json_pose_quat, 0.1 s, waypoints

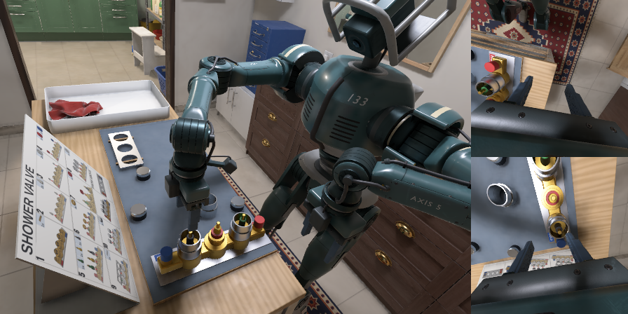R 543 21 158, 1 0 -100, 8 100 0, 65. L 329 225 164, 0 0 -100, 6 100 0, 64. Base. Camera 738 408 649, -50 -63 -59, -83 54 13
{"right": {"position": [0.543, 0.021, 0.158], "rotation": [0.003, 0.039, 0.999, 0.000], "gripper": 0.065}, "left": {"position": [0.329, 0.225, 0.164], "rotation": [0.002, -0.028, -1.000, -0.001], "gripper": 0.064}, "base": [0.000, 0.000, 0.000]}

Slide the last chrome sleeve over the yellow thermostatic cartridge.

{"right": {"position": [0.546, -0.076, 0.155], "rotation": [-0.001, 0.191, 0.982, 0.000], "gripper": 0.092}, "left": {"position": [0.358, 0.136, 0.161], "rotation": [0.001, -0.030, -1.000, -0.001]}}
